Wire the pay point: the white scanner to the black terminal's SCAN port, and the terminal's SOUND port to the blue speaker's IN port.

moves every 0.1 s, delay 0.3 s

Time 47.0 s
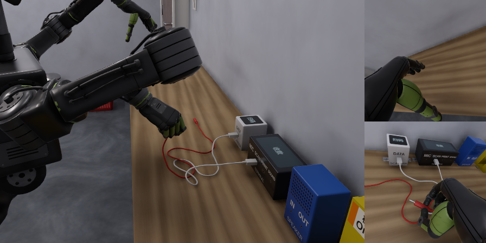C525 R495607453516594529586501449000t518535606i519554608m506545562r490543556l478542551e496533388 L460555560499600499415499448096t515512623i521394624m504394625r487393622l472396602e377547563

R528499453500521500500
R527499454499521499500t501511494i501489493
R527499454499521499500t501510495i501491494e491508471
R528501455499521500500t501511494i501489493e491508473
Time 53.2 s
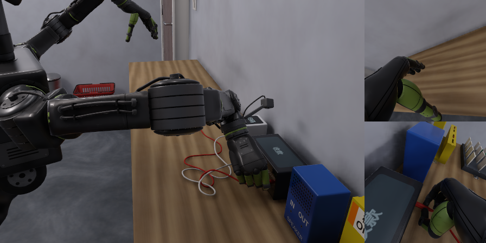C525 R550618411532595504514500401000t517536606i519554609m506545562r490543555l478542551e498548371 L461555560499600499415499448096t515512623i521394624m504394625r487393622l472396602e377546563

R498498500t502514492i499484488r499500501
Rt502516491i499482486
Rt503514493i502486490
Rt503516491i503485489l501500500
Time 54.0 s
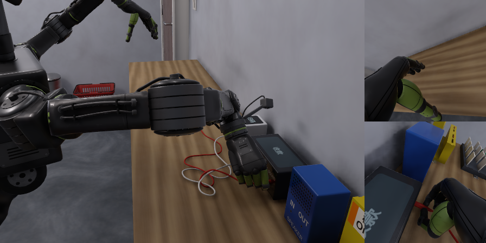C525 R549618411532595504514500401000t519535607i519554608m506545562r489543556l478542551e498548371 L461555560499600499415499448096t515512623i521394624m504394625r487393622l472396602e377546563

R499498499t500498500i499502500
R500499499t500496500i499504500
Rt499490499i498513499m500499503r500499502l501499502
Ri499512499m500499507r501498506l501499503
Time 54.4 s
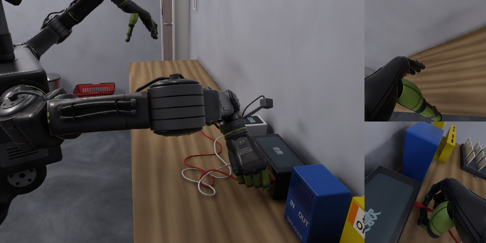C525 R549617411532595504514500401001t519534607i519555609m506545562r489543556l477542551e498548371 L460555560499600499415499448096t515512623i521394624m504394625r487393622l472396602e377546563

R500499500t499495500i499508499m500499509r500499504l502498505
Rt499501500i500501500m500499507r500498506l501499502
Ri500499500m500500505r500499505l501498503
R495493499t500501500i500501500r500498503l501499503
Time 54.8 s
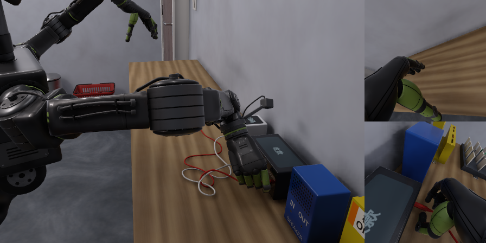C525 R549618411532595504514500401016t518525606i517567608m506544569r490542560l478540554e498548371 L461555560499600499415499448096t515512623i521394624m504394625r487393622l472396602e377546563

R488484498r500500502l501499503
R478475496500498500500i500501500m500500501r500500501
R466471494500493500500l500500502
R459472499500488500500r500500501
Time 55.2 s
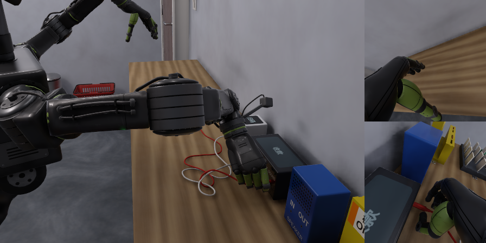C525 R547615410532595504514500401014t518527607i517567608m506543573r490540565l479539558e497547369 L461555560499600499415499448096t515512623i521394624m504394625r487393622l472396602e377547563

R457477508500484500500
R464485523500481501500e496490499
R476494540500480501500e504487517
R487499551500480500500e510488531
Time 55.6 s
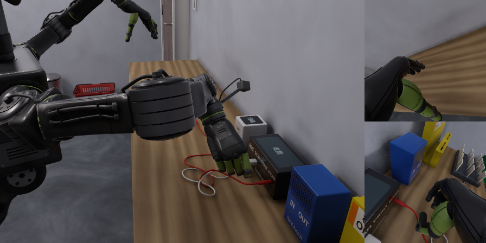C525 R531604410532594510530500404014t518526607i517568608m506543574r490540566l478539559e492543359 L460554559499600499415499448096t515512623i521394624m504394625r487393622l472396602e377546563

R491502553500480500500e511493534
R492501553500479500500e509493534
R492502552500479500500e507495534
R492501552501480500500e506497534
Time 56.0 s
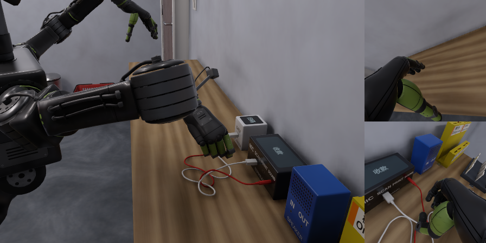C525 R524603430527594518556499417014t518526607i517568608m506543574r490540566l478539560e495538370 L461555560499600499415499448096t515512623i521394624m504394625r487393622l472396602e377546563

R492502552501480501500e505499532
R493501552501480500500e503498533
R493502552500480500500
R493501553501479500500
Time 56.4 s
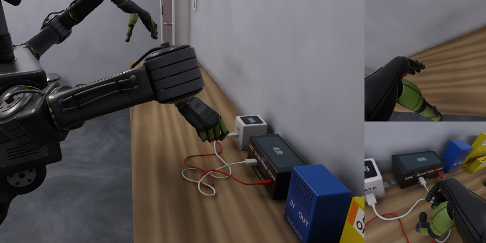C525 R520604454520595525579500438014t518526607i517568608m506543574r490540566l478539560e497537385 L460555560499600499415499448096t515512623i521394624m504394625r487393622l472396602e377546563

R493501553501479500500
R493502551501480500500
R493502552501480500500
R494504552501480500500
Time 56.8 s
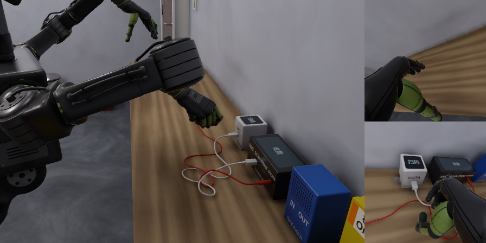C525 R516605477511595530594500465014t518526607i517568608m506543574r490540566l478539560e498537399 L460555560499600499415499448096t515512623i521394624m504394625r487393622l472396602e377546563

R494507551501480499500
R495513548501480499500
R495522544500480500500
R496526535500483500500
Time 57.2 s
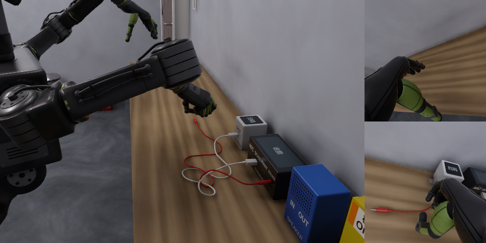C525 R513608500502595532600500494014t518526607i517568608m506543574r490540566l478539560e497541412 L460555560499600499415499448096t515512623i521394624m504394625r487393622l472396602e377546563

R498523525501487500500
R499515514501491500500
R500506504
R500500499
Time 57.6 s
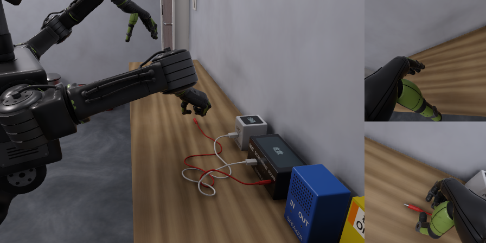C525 R510617516493595531598501519014t518526607i517568608m506543574r490540566l478539560e495549422 L460555560499600499415499448096t515512623i521394624m504394625r487393622l472396602e377546563

hold
hold
hold
hold
R501499498
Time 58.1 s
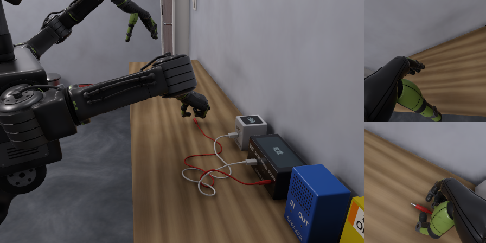C525 R510619518492595531597501522014t518526607i517568608m506543574r490540566l478539560e495551423 L460555560499600499415499448096t515512623i521394624m504394625r487393622l472396602e377546563

hold
R501499498
R500499498
hold
R500500498
R501506497501501499500
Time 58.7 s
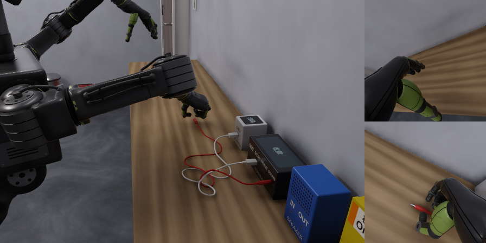C525 R511619518492595532597501522014t518526607i517568608m506543574r490540566l478539560e496551423 L460555560499600499415499448096t515512623i521394624m504394625r487393622l472396602e377546563

R503512496501503499500e499504505
R502513497e499505505
R501510498
R500509498
R500507498
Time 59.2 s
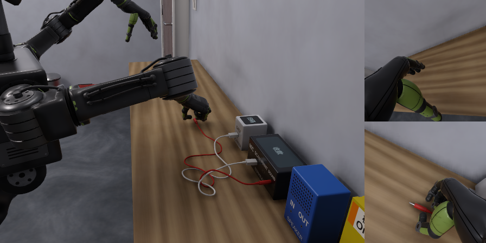C525 R512623517494594532598500520014t518526607i517568608m506543574r490540566l478539560e496552424 L460555560499600499415499448096t515512623i521394624m504394625r487393622l472396602e377546563

hold
hold
Rt499500500
hold
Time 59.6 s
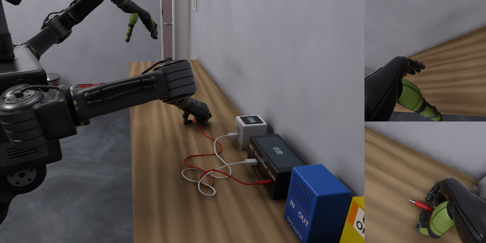C525 R512626517494594533598500520014t518526606i517568608m506543574r490540566l478539560e496554424 L460555560499600499415499448096t515512623i521394624m504394625r487393622l472396602e377546563

Rt499505500i500495500
hold
R500502499i501495500
Ri501495500
Ri501495500
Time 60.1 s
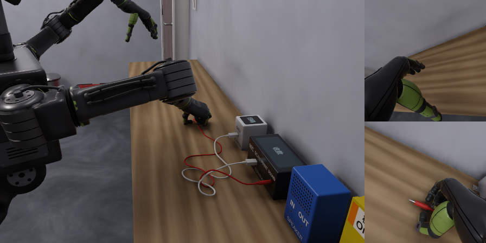C525 R512627517494594533598500520010t518529606i518564608m506543574r490540566l478539560e496554424 L460555560499600499415499448096t515512623i521394624m504394625r487393622l472396602e377546563

Rt500502501i500495500
Rt500503501i500495500
Rt500504501i500495500
R499501498i501495500
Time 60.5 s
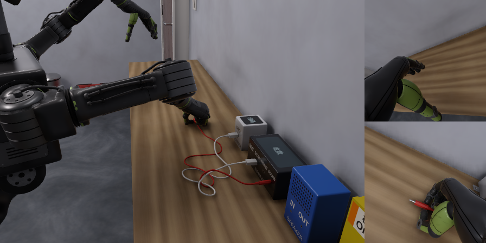C525 R512627517494594533598500520005t518531606i519559608m506543574r490540566l478539560e496554424 L460555560499600499415499448096t515512623i521394624m504394625r487393622l472396602e377546563

Rt499500500i500499499
Rt500504498i501496497m500500498r500500498l500501499
Rt500507496i501493495m500500497r500500497l501500497
Rt501509496i502492495m500500497l501501497
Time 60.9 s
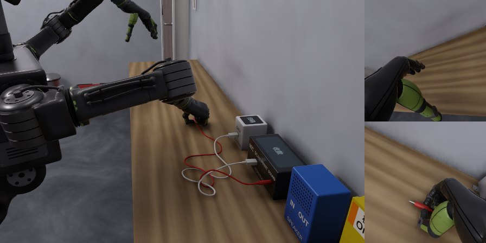C525 R512626517494594533598500520001t518534607i519555609m506543574r490540566l478539560e496554424 L460555560499600499415499448096t515512623i521394624m504394625r487393622l472396602e377546563

R500501498t501509496i502491495m500500497r500500497
Ri502491496m500500497r500500497l501501497
Rm500500497
Rm500500497r500500497
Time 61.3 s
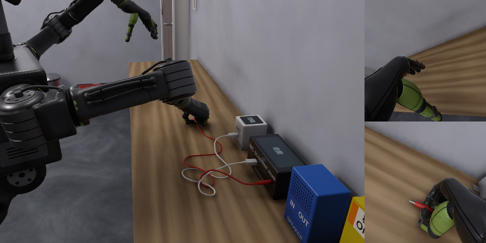C525 R512627517494594533598500520000t518535605i520555607m507543571r490540563l479539557e496554424 L460555560499600499415499448096t515512623i521394624m504394625r487393622l472396602e377546563

Rm500500497r500501497l500500498
R500498499t500510495i500490494m500500497l500500498
R500491499t501513494i500487492m500500497r500501497l500500498
R500483498t501513493l500501498
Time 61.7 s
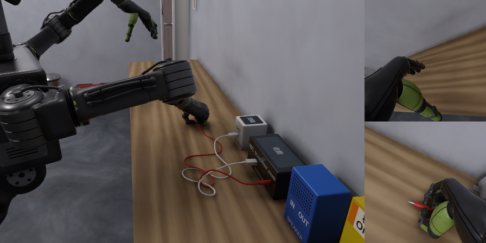C525 R512627517494594533598500520000t519535606i521555608m507543567r490540560l479540554e496554424 L460555560499600499415499448096t515512623i521394624m504394625r487393622l472396602e377546563

R499479493500501500500t502510495i499490494m500501498r500501498
R499478486500502500500t502506497i500494497
R499475477500506500500r500501499l500501499
R500473468500511500500i501494497m500501499r499501499
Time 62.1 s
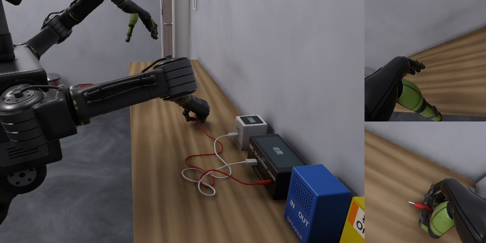C525 R512621516494594532598500519000t518535606i520554608m507544564r490541557l479541551e496551422 L460555560499600499415499448096t515512623i521394624m504394625r487393622l472396602e377546563

R501475458500515500500t500507497i500493496
R502479451500517500500t501509496i501491495
R503486447500517500500t501510495i502490494r500501500
R505492445499517500500t501512494i502489493
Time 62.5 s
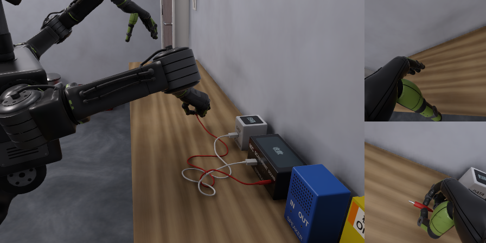C525 R512611503499594533600499505000t518535606i519554608m507545563r490542556l478542551e497543413 L460555560499600499415499448096t515512623i521394624m504394625r487393622l472396602e377546563

R506497444499518501500t502513493i501488492e501492467
R506499444499518501500t502515492i500486491
R506500443500518500500t502514492i501487491
R507500443500517500500
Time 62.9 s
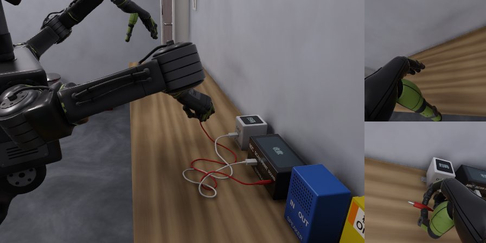C525 R515607480507594532598499479000t518535606i520554608m507545562r490543556l478542550e498539398 L460555560499600499415499448096t515512623i521394624m504394625r487393622l472396602e377546563

R507500444499517501500
R506500445499517501500
R506500445499518500500e493503464
R506500444499518500500e490502464
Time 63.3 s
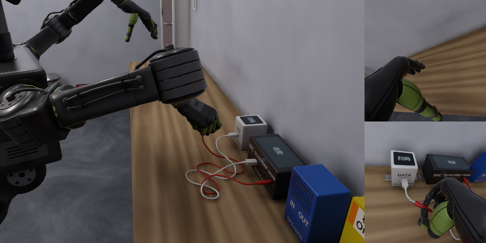C525 R519607457515594529589500455000t518535606i519554608m507545562r490543556l478542550e498539381 L460555560499600499415499448096t515512623i521394624m504394625r487393622l472396602e377546563

R506499444499518500500
R506499445500517500500
R507499446500517500500
R507500446499517500500t502512494i502488493
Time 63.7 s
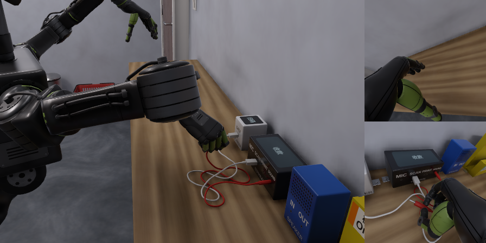C525 R522607433522595524575500434000t518535606i519554608m507545562r490543556l478542550e494541365 L460555560499600499415499448096t515512623i521394624m504394625r487393622l472396602e377547563

R506500446499517500500t501510495i501490494
R506499446500518500500t502512494i502489493
R506499446500518500500t502513493i502487492
R507501447499517500500i499488492
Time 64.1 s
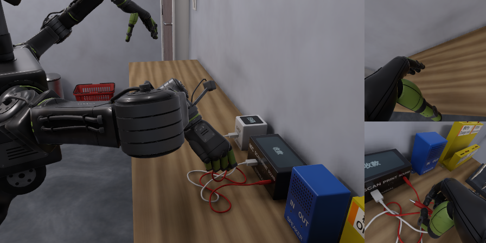C525 R526607409527595518556500417000t519535606i520554608m507545562r490543556l478542550e487548348 L461555560499600499415499448096t515512623i521394624m504394625r487393622l472396602e377547563

R509507450499517500500
R512514456499517500500i503489493
R515521474499514500500t500508496i501493495
R516523492500510500500t500507497i501493496
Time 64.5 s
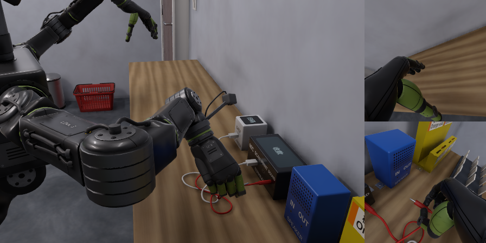C525 R529608389530595512536500407000t519535606i519554608m507545562r490543556l478542550e480554338 L461555559499600499415499448096t515512623i521394624m504394625r487393622l472396602e377547563

R515518502500506499500t500508496i502492495
R512509503t501510495i502490494e510502510
R507503502t501509496i502491495e505502505
R501500500500500500500t500506497i500493496
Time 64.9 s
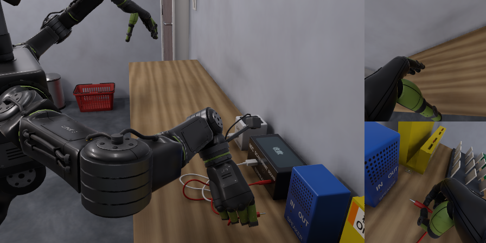C525 R537618380531595505517500401000t519535606i519554608m507545562r490543556l478542550e480557338 L461555560499600499415499448096t515512623i521394624m504394625r487393622l472396602e377547563

hold
Rt501506497
hold
hold
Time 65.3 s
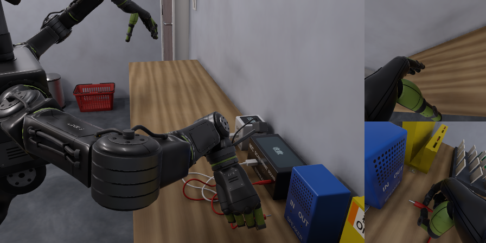C525 R539619380532595505517500401000t518535606i519554608m507545562r490543556l478542550e482557340 L461555559499600499415499448096t515512623i521394624m504394625r487393622l472396602e377546563

hold
R498498501
hold
hold
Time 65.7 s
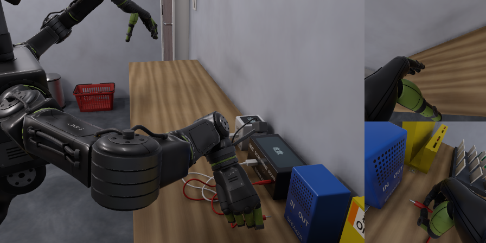C525 R539619380532595505517500401000t519535606i519554608m507545562r490543556l478542550e482557340 L461555560499600499415499448096t515512623i521394624m504394625r487393622l472396602e377546563

hold
R507498503
R516497506
R518497507
R516498506
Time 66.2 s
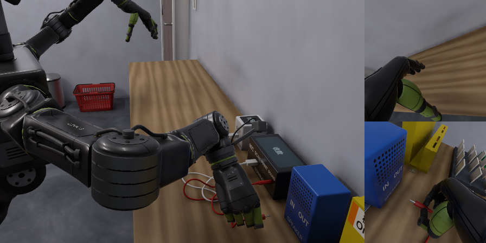C525 R539619381532595505517500401000t519535606i519554608m507545562r490543556l478542550e482557341 L461555559499600499415499448096t515512623i521394624m504394625r487393622l472396602e377546563

R513498503
R510498502
R507498501
R505498501
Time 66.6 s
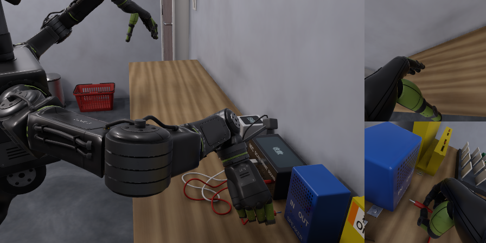C525 R547618383531595505517500401000t519535606i519554608m507545562r490543556l478542550e486555345 L461555560499600499415499448096t515512623i521394624m504394625r487393622l472396602e377546563

R504498500
R503499500
R504498500
R505497500
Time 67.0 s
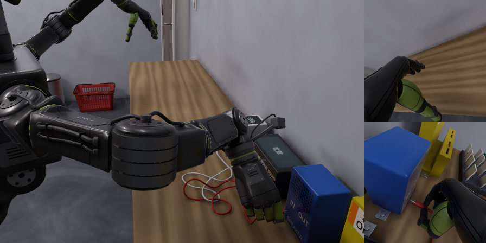C525 R550618384531595505517500401000t519535606i519554608m507545562r490543556l478542550e487555347 L461555559499600499415499448096t515512623i521394624m504394625r487393622l472396602e377546563

R503497500
Rt501508497i502492495
Rt501509496i502491494
Rt501511495i502489493
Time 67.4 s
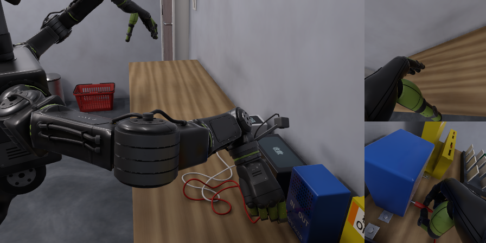C525 R552618384531595505517500401000t518535606i519554608m507545562r490543556l478542550e488555348 L460555559499600499415499448096t515512623i521394624m504394625r487393622l472396602e377546563

Rt502514492i503486490l500500501
R501498501500501500500t503521488i504481485m500500501
R501498501500503500500t503521487i503479484
R502498501500504499500t504522486
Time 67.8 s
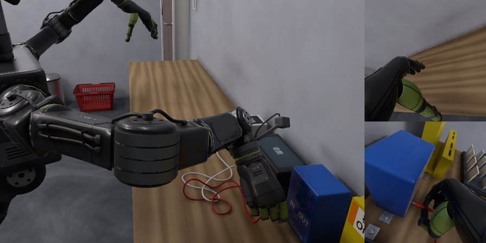C525 R552618384531595505517500401000t518535606i520554609m507545562r490543556l478542550e488555348 L461555559499600499415499448096t515512623i521394624m504394625r487393622l472396602e377546563

R504498501500505499500i505479483l501500500
R507498501500504500500m500500499
R508498501500504500500
R509498501500503499500
